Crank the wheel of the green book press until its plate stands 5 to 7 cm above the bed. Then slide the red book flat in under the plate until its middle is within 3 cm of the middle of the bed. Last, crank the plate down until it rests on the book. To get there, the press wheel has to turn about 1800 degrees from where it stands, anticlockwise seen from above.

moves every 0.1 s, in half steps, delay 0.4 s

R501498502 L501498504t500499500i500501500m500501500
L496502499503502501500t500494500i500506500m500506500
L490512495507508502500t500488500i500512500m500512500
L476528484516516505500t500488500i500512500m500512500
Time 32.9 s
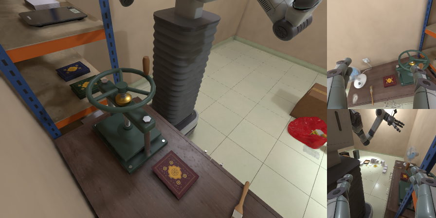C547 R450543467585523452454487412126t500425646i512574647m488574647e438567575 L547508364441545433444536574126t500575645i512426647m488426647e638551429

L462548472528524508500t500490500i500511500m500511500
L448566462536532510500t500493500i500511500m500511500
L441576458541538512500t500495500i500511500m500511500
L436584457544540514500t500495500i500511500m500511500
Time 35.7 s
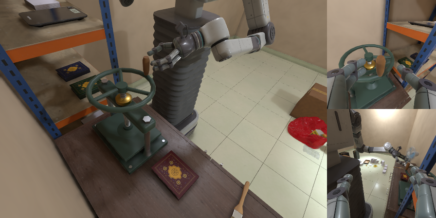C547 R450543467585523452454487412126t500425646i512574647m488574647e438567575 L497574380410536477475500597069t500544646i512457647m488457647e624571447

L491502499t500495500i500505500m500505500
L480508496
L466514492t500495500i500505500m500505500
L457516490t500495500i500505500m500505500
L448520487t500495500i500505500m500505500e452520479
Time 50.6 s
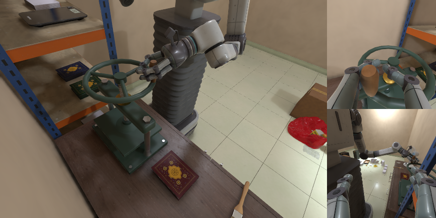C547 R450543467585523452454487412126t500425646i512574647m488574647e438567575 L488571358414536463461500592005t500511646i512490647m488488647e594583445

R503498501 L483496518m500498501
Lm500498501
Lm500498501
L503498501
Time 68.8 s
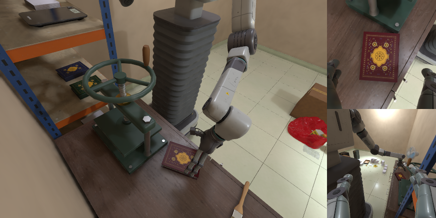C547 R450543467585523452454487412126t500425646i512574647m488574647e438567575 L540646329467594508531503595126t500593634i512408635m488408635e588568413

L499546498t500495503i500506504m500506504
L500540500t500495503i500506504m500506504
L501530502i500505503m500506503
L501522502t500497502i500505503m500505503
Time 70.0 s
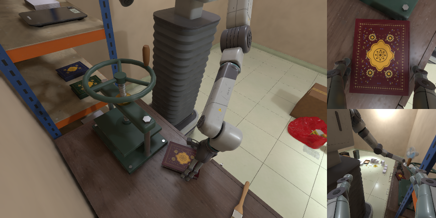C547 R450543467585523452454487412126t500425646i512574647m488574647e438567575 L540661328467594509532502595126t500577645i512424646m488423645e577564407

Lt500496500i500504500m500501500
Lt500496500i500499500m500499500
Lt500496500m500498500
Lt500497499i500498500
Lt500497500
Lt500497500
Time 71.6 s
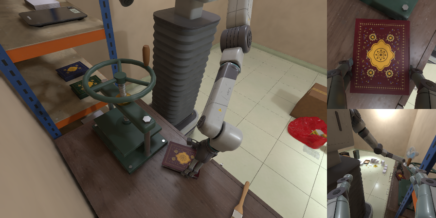C547 R450543467585523452454487412126t500425646i512574647m488574647e438567575 L540661327467594509532502595113t500565646i512434647m488436647e577564407

L494448508498488501500
L489434520499476503500
L480442536499460503500
L471462547499446504500
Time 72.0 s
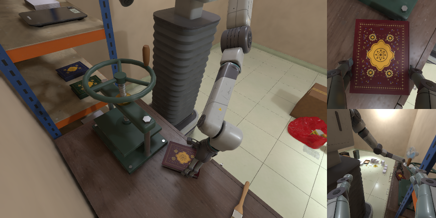C547 R450543466585523452454487412126t500425646i512574647m488574647e438567575 L540660328467594509532502595113t500565646i512434647m488435647e578564408

L459482565500438506500i500528503
L450494582500440506500i500531504
L443502601502454506500i500531504m500527504
R497498503 L439508615504466505500
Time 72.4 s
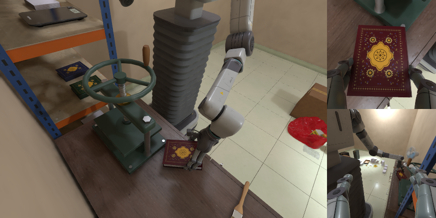C547 R450543466585523452454487412126t500425646i512574647m488574647e438567575 L538649331466594501512503599113t500564647i512432647m488435647e588572418

R497498505 L439514620503474503500i500514502e490526602
R501498502 L440516623503478503500i500510501m500544511
L451512613503478501500t500487497i500511498m500534502
L458508607501476504500t500491496i500512497m500517498
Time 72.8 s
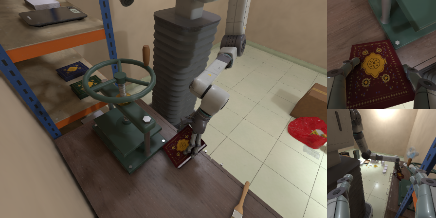C547 R450543467585523452454487412126t500425646i512574647m488574647e438567575 L532647346466593485471505596102t500552648i512448650m488419641e590582439

R503496501 L468504585501482502500t500526499i500485497m500488497
L483502547501490502500t500523500i500486498m500488498
R503498501 Lt500514500i500493498m500494498
Li500501499
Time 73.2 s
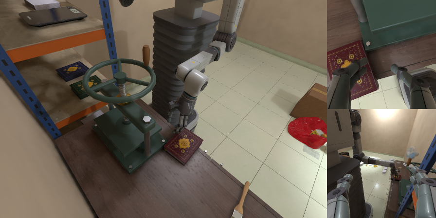C547 R449543467585523452454487412126t500425646i512574647m488574647e438567575 L521649369468593480454504589048t500528646i512463650m488461649e587586461

Lt500496499i500504499
L503498501t500496500i500505500m500505500
Lt500495500m500505500
Lt500495500i500505500m500505500
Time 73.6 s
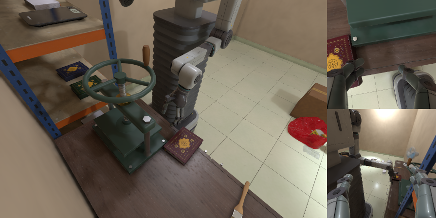C547 R449543467585523452454487412126t500425646i512574647m488574647e438567575 L517650377469592477448503585074t500546646i512455647m488455647e584586472

Lt500495500i500505500m500505500
Lt500495500i500505500m500505500
R504498499 Lt500495500i500505500m500505500
Lt500495500i500505500m500505500
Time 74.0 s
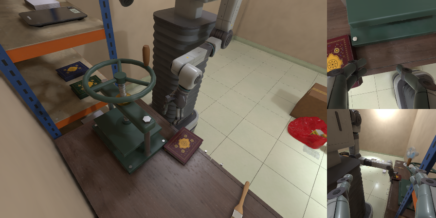C547 R450543467585523452454487412126t500425646i512574647m488574647e438567575 L518650377469592478448503585064t500541646i512459647m488460646e585586472

Lt500495500i500505500m500505500
Lt500495500i500505500m500505500
Lt500495500i500505500m500505500
Lt500495500i500505500m500505500
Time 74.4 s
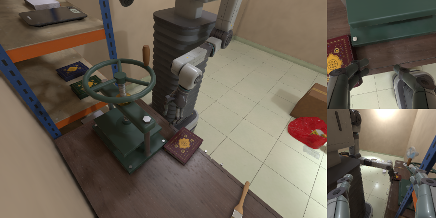C547 R450543467585523452454487412126t500425646i512574647m488574647e438567575 L517650377469592478448503585053t500535646i512465647m488466646e585586472

Lt500495500i500506500m500505500
Lt500494500i500505500m500505500
Lt500495500i500505500m500505500
Lt500495500i500506500m500505500
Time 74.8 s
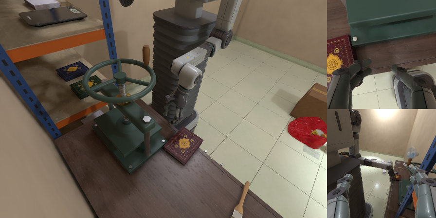C547 R450543467585523452454487412126t500425646i512574647m488574647e438567575 L517650377469592478448503585041t500529646i512470647m488471647e585586472

Lt500495500i500506500m500505500
Lt500495500i500506500m500505500
Lt500495500i500506500m500505500
Lt500495500i500506500m500505500
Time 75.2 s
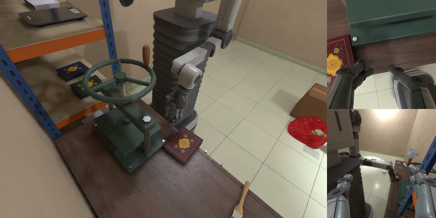C547 R450543467585523452454487412126t500425646i512574647m488574647e438567575 L517650377469592478448503585029t500523646i512476647m488477647e585586472

Lt500495500i500506500m500505500
Lt500495500i500506500m500505500
Lt500495500i500506500m500505500
Lt500495500i500506500m500505500
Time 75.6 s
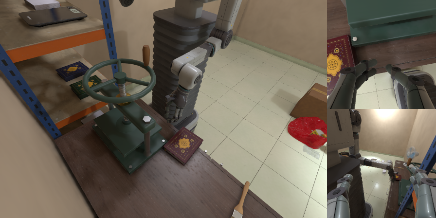C547 R450543467585523452454487412126t500425646i512574647m488574647e438567575 L517650377469592478448503585017t500517646i512483647m488482647e585586472

Lt500499500i500500499m500501500
Lt500508500i500491500m500494500
Lt500512500i500489500m500487500
Lt500517500i500481500m500487500
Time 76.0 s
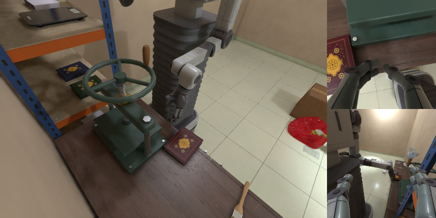C547 R450543467585523452454487412126t500425646i512574647m488574647e438567575 L517650377469592478448503585005t500511646i512490647m488488647e585586472

Lt500515500i500486500m500486500
Lt500517500i500481500m500484500
Lt500520500i500479500m500482501
Lt500522499i500479500m500479500
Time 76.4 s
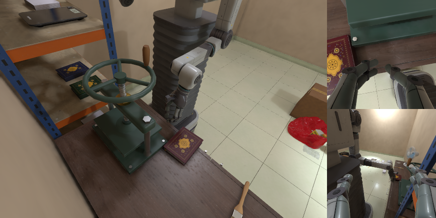C547 R450543467585523452454487412126t500425646i512574647m488574647e438567575 L517650377469592478448503585019t500518646i512483647m488482647e585586472

Lt500521500i500479500m500477500
Lt500518499i500482499m500479499
Lt500519500i500481500m500480500
Lt500519499i500480499m500480499
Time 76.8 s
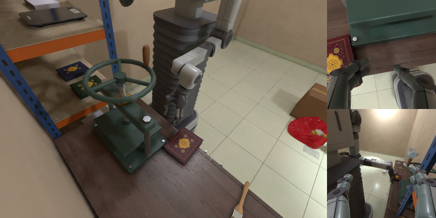C547 R450543467585523452454487412126t500425646i512574647m488574647e438567575 L517650377469592478448503585061t500540646i512461647m488463647e585586472

Lt500518498i500480497m500481497
L504498499t500507498i500504499m500504499
L510494491500496500500t500496500i500504500m500504500
L519492481500492500500t500499501i500499501m500499501
